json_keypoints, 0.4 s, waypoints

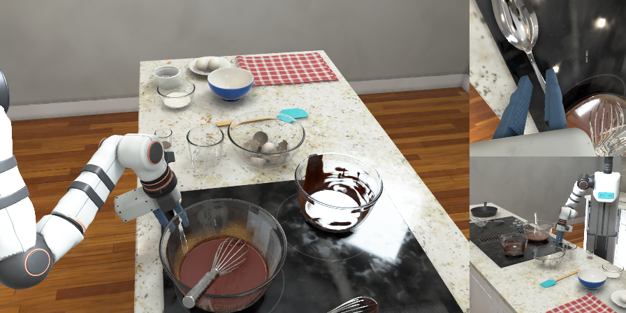R 326 -316 22, 22 -19 -96, 75 -60 29, 27. Camera -153 -799 719, 64 46 -61, 59 -81 1
{"arm": {"points": [299.3, -293.8, 136.9, 308.8, -302.3, 15.4, 343.6, -330.1, 28.9]}}

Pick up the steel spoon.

{"arm": {"points": [297.7, -293.5, 131.1, 317.1, -309.6, 13.3, 332.1, -321.6, 19.1]}}
